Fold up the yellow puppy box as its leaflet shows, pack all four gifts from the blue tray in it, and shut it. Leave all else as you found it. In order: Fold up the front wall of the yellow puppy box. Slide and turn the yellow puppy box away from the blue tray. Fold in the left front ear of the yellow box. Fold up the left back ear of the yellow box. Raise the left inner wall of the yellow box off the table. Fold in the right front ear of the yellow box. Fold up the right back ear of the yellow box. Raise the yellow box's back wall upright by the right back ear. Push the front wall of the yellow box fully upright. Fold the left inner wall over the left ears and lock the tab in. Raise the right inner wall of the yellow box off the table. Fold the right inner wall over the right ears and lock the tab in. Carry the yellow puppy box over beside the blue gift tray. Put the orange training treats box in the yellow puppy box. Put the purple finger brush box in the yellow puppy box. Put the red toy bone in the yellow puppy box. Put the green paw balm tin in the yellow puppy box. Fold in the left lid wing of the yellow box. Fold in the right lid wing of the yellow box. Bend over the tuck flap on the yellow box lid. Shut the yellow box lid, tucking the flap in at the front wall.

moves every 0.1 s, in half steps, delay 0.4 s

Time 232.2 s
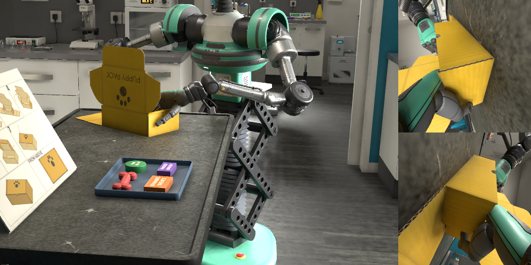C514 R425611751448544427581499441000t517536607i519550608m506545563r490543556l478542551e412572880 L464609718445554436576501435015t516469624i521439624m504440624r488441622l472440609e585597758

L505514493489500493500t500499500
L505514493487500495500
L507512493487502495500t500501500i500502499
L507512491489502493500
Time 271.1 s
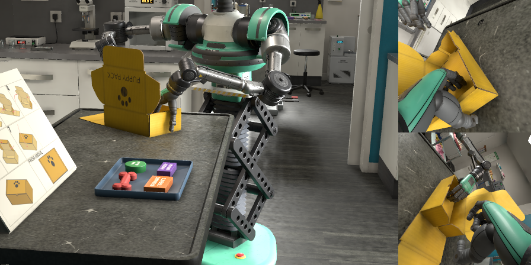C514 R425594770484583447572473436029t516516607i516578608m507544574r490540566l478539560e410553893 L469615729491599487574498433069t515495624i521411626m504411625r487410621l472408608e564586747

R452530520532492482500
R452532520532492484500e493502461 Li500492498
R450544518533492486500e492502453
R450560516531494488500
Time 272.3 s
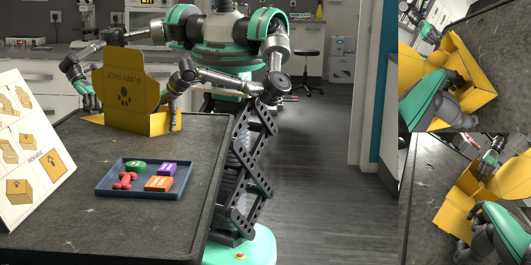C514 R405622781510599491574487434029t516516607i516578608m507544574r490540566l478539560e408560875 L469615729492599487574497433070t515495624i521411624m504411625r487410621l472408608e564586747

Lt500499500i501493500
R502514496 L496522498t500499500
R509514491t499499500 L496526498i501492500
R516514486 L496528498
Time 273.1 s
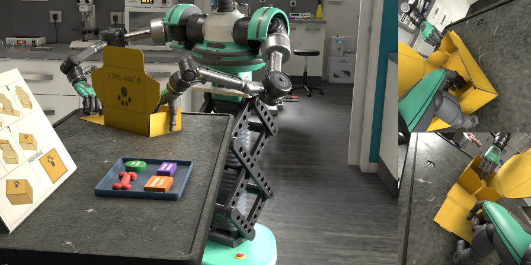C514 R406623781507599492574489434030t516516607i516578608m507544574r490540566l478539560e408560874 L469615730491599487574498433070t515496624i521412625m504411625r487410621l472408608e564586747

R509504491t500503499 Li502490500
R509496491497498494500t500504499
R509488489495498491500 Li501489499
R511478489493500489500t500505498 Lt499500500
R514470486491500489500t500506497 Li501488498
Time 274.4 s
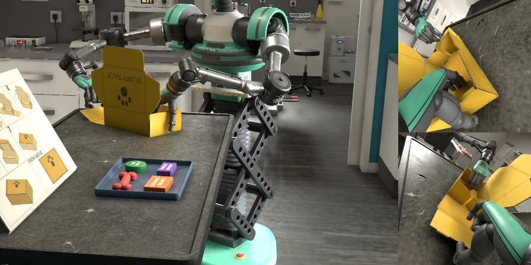C514 R409614778518597482572475435030t516515607i516578608m507544574r490540566l478539560e408559876 L469615730491599487574498433069t514496624i521413626m504411625r487410621l472408608e564586747

R487548510514500512500t500498500
R491554505516500514500t500497501
R492546501512500513500t500496501
R496534496507500507500t500496501 Li501490499
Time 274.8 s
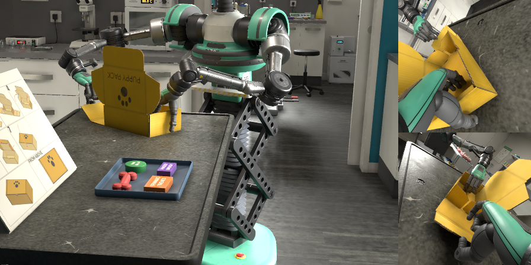C514 R408612779519597482572474436023t516522604i516578608m507544574r490540566l478539560e408559876 L470616729491599487574498433071t515496624i521409625m504411625r487410621l472408608e564586747

R503520492t500497501
R514510482 Li500490500
R520504480t500498501
R514496484498500496500
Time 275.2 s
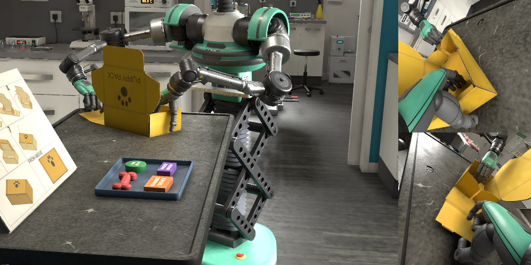C514 R406621781510599491574486435026t516520605i516578608m507544574r490540566l478539560e408560875 L470616729491599487574498433071t515496624i521409625m504411625r487410621l472408608e564586747

R507482489493500493500e498492504 Li501489499
R501470492491500489500
R505462489488500487500
R509462489488500485500
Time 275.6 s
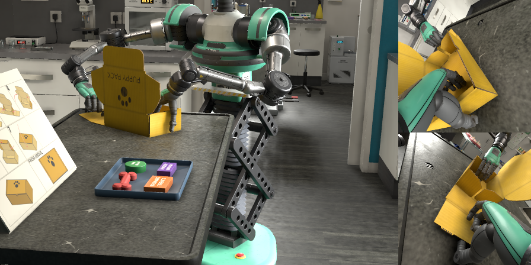C514 R409623779509599492574488434029t516516607i516578608m507544574r490540566l478539560e409561873 L470615729491599487574498433070t515496624i521411626m504411625r487410621l472408608e564586747

R509468487488500485500t500501499 Li501489498
R505486491
hold
hold
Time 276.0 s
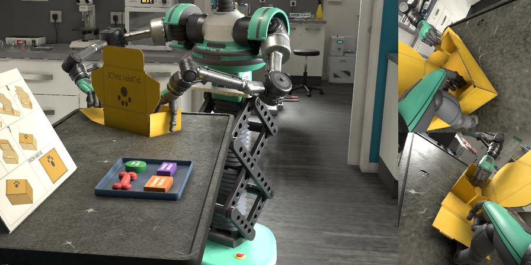C514 R411616777515598485573479435030t516516607i516578608m507544574r490540566l478539560e408560875 L470615729491599487574498433070t515496624i521411626m504411625r487410621l472408608e564586747

hold
R500480496i500495500 Li500490499
R505462491500500500500
R514466482495502505500i501495500
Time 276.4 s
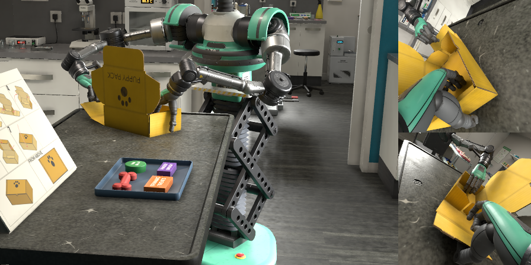C514 R412613776520596481572472436029t516517607i516578608m507544574r490540566l478539560e408560875 L470615729491599487574498433070t515496624i521410625m504411625r487410621l472408608e564586747

R521490477491504509500i501495500
R521502477497504512500i501495500
R518504480506502515500i500495500
R512504482512500515500i500495500
R507504487514500514500i501495500
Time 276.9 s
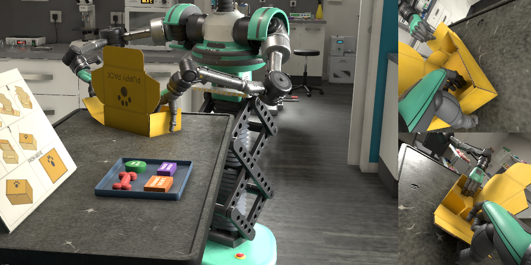C514 R414608774519596480572472436026t516517607i517573608m507544574r490540566l478539560e408559875 L470615729491599487574498433070t515496624i521411625m504411625r487410621l472408608e564586747

R501504494514500512500i501495500e496482482
R500504496512500513500i501495500
R496504498511500511500i500495500
R496502498511500511500i500495500
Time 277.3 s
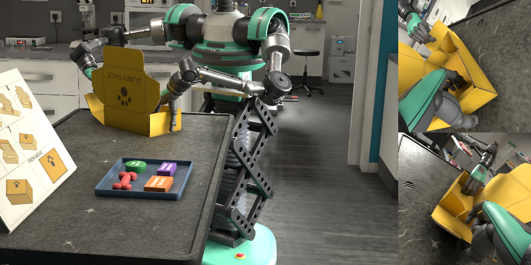C514 R418608771508598483573482434023t516517607i517565608m507544574r490540566l478539560e408557873 L470615729491599487574498433070t515496624i521411625m504411625r487410621l472408608e564586747

R494500499509500509500i500495500
R494500501507500509500i501495500
R492500501i501495500
R494498499t500501500i500499500
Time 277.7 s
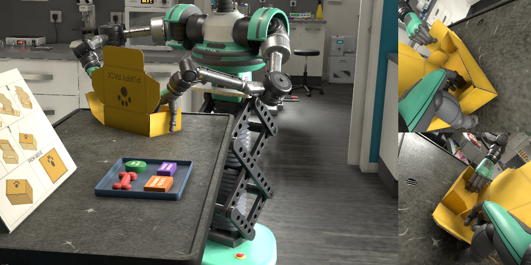C514 R417608771500600490574494434019t516517607i518559608m507544574r490540566l478539560e407554871 L470615729491599487574498433070t515496624i521411625m504411625r487410621l472408608e564586747

R499484494t500506499i500497497m500500499r500500499l501500499
R509468487t501513497i502491493m500500497r500500497l501500497
R518456480t501519494i503486489
R525456473502500500500t502517495i503488492m500500497r500500497l501500497
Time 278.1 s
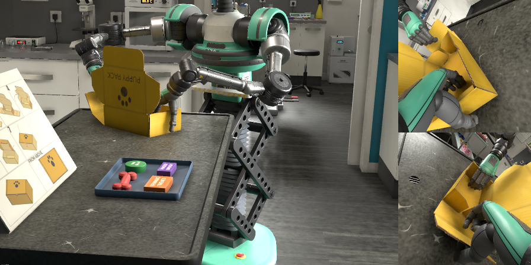C514 R417608771495600494575500433016t516517607i519553608m507544574r490540566l478539560e407553870 L470615729491599487574498433070t515496624i521411625m504411625r487410621l472408608e564586747

R534460464504500502500t502515495i503487494m500500497r500500497l501500497
R541466459507500505500t502518491i503486493m500500497
R549476452507500507500t502519489i503485490m500500497r500500497l500500498e508478445 Li501490500
R551488452t502515491i503488491e510482444
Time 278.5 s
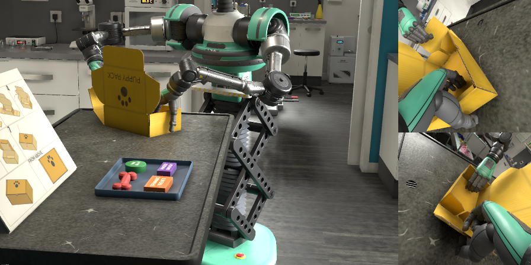C514 R419601769495600494575500433000t517529605i521545601m507544571r490540563l479539557e407551867 L470615729491599487574498433070t515496624i521411625m504411625r487410621l472408608e564586747

R532496468495500495500t501505497i501496497m500500501r500500499l501500500
R505500491484500482500t500499499i500500499r500499501l500500501
R470500522475502473500t500498500i500501500r500499501
R448502540470502471500t500498498i499502500
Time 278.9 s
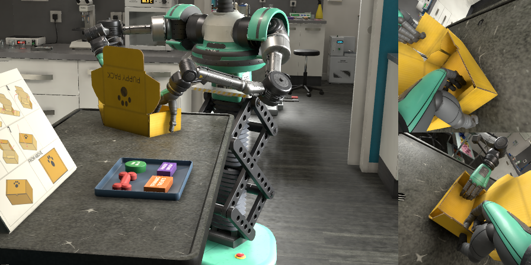C514 R427595762492600497575505434000t517532609i520545605m507544568r490540561l479539554e408549860 L469615729491599487574498433070t515496624i521411625m504411625r487410621l472408608e564586747

R432510554468502472500t500498498i499503501 Li501490498
R428516557468502472500t500496498i499507501m500500501r500500501l501500501
R430516555470502471500t499491499i497518502m500500502r500500502l501500502
R434508552470502471500t499489501i497523502m500499503r500500503l500500503e507518560
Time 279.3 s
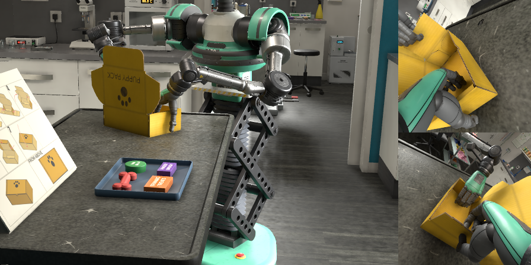C514 R429594761502599487574489434001t517529610i520546605m507544569r490540562l479539555e408552866 L470615729490599488574499433070t515496624i521410626m504411625r487410621l472408608e564586747

R437504550470500471500t498486508i497522501m499499503l500500503e508514547 Li500491499
R437504550470500471500t497491506m499500503r500500502e510522537
R435512550472500471500t498497501l500500502e513536527
R435518550473502473500t501502496i500502500r500501501e514540518
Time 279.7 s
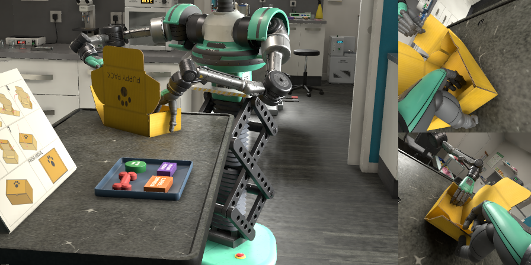C514 R417595771521592466569462438015t516521607i518559607m507544570r490540563l479539556e408558881 L469615729491599487574499433070t515496624i521410625m504411625r487410621l472408608e564586747

R456518533482502482500t502503495e509530509
R479508513t502504495m500500501
hold
hold
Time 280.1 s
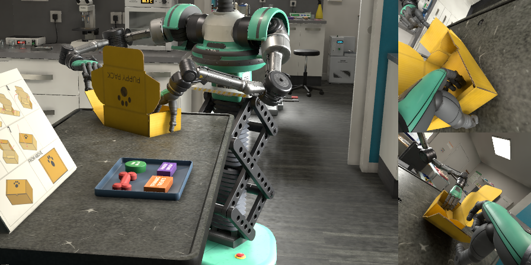C514 R405595781537578449559438448033t514512612i516577607m506543574r490540565l479539559e411564888 L470616729491599487574499433070t515496624i521410625m504411625r487410621l472408608e564586747

Li501491500
hold
hold
R498506496
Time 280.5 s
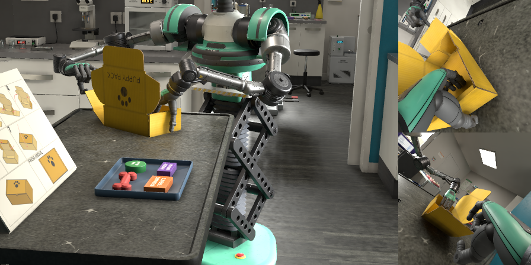C514 R402596784540572444555432452029t516516607i516577607m506543574r490540566l478539560e411565888 L470616729491599487574498433070t515496624i521410625m504411625r487410621l472408608e564586747

hold
hold
Li501491499
hold
hold
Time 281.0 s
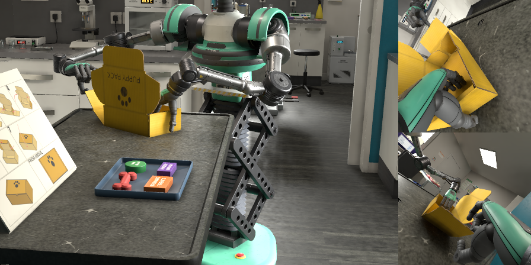C514 R402597784540572444555432451029t516516607i516577607m506543575r490540566l478539560e411565888 L470615729491599487574499433070t515496624i521411626m504411625r487410621l472408608e564586747

Rt500500501i500501502
Rt501496508i500507510m500501511r500500503l501500501
Rt502487515i501517516m499512532r499501525l502497513
Rt498478514i503522513m498542546r496527551l499509537
Rt498478508i505516506m499554537r497555549l493541546
Rt499486502i504506501m499543515r499558526l492564526
Rt500494499i502504499m500525501r501539504l492552504
Rt499498499m500512499r500517498l500522495
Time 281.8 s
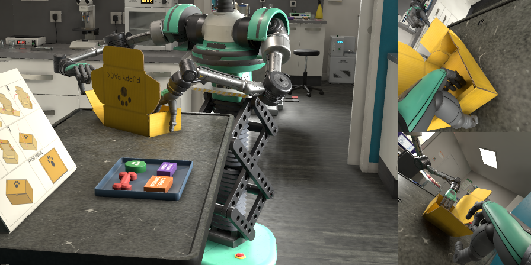C514 R402597784540572444555432451048t518507619i516592622m505549600r490539584l480536569e411565888 L469615729491599487574498433070t515496624i521411625m504411625r487410621l472408608e564586747

Rt499499500m500506500r500507499l501508496
Rt499503501i500499500m500499500r500501499l501502499
R482524504506500503500t500505501i500494501m500495500r500495500l500501500 L498524500
R461558513511500511500t500505501i500494501m500495500r500495500l500498501e506526483 L498518500
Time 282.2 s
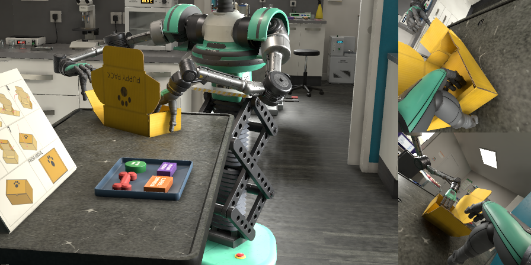C514 R402597784540572444555432451096t516488623i521604624m504603625r488602622l470599605e411565888 L469615729491599487574498433070t515496624i521411625m504411625r487410621l472408608e564586747

R467572508511500511500t500505500i500494501m500495500r500495500l500497501e509542477 L496514500
R493564491504500504500t500505501i500496501m500499500r500494500l500496502e514548478
R523536473498500496500t500516502i500491501m500496500e514544482
R538514463491500491500t500503500i500497500m500495500r500497500l500501500e516542486 Li501494499
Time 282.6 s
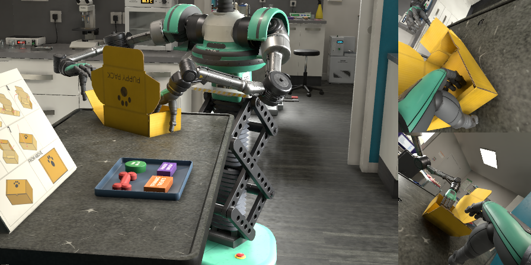C514 R400600785539574446556434450094t515493624i521601625m504602625r488602622l472601604e411567887 L470615729491599487574498433070t515496624i521410625m504411625r487410621l472408608e564586747

R544496461486502488500t500500499i500497499m500495500r500497500l500499501e519540490
R545486458480504484500i500501500m500499500r500496500l500496502e525548489 Li500498500
R544478461478504482500t501510500i500494500m500496500r500495500l500494503e531554490 Li500499500
R544478461480504484500t501526499i500486500m500492500r500495500l500494502e535556488 Li500500501
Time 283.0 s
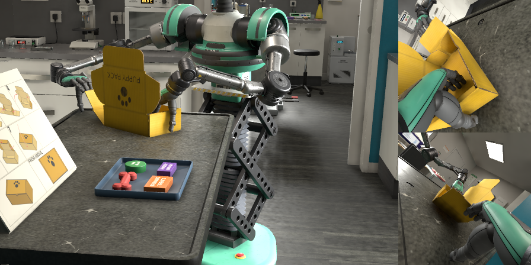C514 R400610783538576447557436449077t515504626i521593626m504598625r488596622l472597606e414576883 L469615729492599487574497433072t515496624i521406625m504411625r487410621l472408608e563586747

R544478463487506489500t501528498i500485500m500491500r500496500e527542491 L500514500i500501501
R542476463494506499500t502533492i500479497m500486498r500495500l500497501 Li500502501
R542478463496506504500t499486500i500504500m500497500l500497501 Li500502500
R542484461499506506500t499483502i500506500m500497500r500493500l500495501 Li500503500
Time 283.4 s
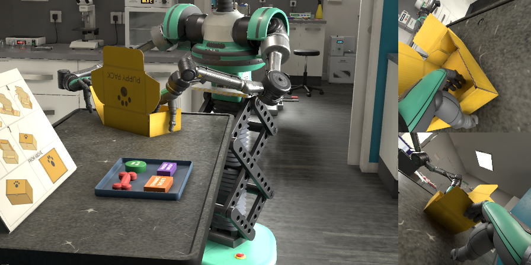C514 R410606775544564437549424457068t515507625i521589626m504592625r488591622l472593608e420586881 L469615729492599487574497433072t515496624i521406625m504411625r487410621l472408608e563586747

R551490454499506506500t499479503i500509501m500501501r500497500l500499500 Li500504500
R562492444499508510500t500495500i500501500m500497500r500496500l500496500
R564502446506508515500t500495500i500504500m500502500r500501500l500499500e497498488 Li500505501
R551518456515506520500t500497500i500506500e484484488 Li500505501
